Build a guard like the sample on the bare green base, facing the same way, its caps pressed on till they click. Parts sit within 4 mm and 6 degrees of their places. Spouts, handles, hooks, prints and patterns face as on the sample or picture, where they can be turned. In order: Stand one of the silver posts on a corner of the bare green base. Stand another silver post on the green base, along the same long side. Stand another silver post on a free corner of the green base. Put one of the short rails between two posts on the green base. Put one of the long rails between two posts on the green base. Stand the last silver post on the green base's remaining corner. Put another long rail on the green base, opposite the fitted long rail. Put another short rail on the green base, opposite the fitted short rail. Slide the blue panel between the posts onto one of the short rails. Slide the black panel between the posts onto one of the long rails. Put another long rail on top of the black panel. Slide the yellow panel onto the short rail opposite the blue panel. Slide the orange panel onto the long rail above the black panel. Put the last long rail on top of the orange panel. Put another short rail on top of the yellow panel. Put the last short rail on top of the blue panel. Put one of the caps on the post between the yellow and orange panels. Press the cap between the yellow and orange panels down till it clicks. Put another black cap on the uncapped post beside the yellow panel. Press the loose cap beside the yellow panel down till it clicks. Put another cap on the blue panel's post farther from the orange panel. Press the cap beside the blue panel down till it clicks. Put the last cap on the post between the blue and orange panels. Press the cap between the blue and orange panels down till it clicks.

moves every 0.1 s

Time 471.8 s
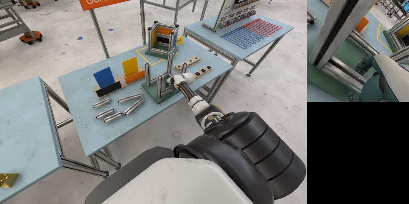C555 R532676403500600504443496582044t515517624i523576625m506576625r490540565l478540558e558610305 E465555

Rl500499501
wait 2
R499494499
R499488499l501500500
R500479499
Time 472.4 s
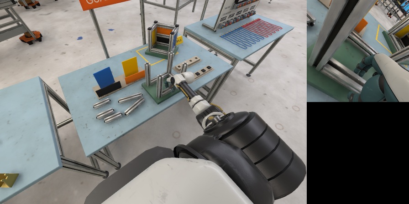C555 R531673403500600504443496582044t515517624i523576625m507576625r490540566l479539559e559610305 E465555

R500471498
R500462499
R499455499
R500448499
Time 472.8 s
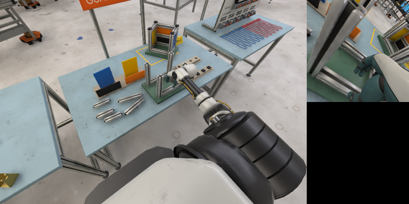C555 R531660404500600505443496582044t515517624i523576625m507576625r490540566l479539559e565607305 E465555

R500445499
R499444499
R499445499
R499446499
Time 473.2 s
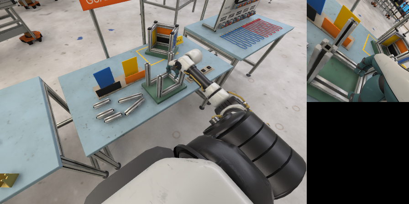C555 R531636403500600505443496582044t515517624i523576625m507576625r490540566l479539559e575598307 E465555

R499447499
R499453499
R499462499
R499473499
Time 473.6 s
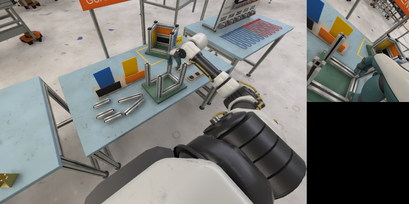C555 R531619403500600505443496582044t515517624i523576625m507576625r490540566l479539559e581589311 E465555

R499483499
R500492499
hold
hold
hold
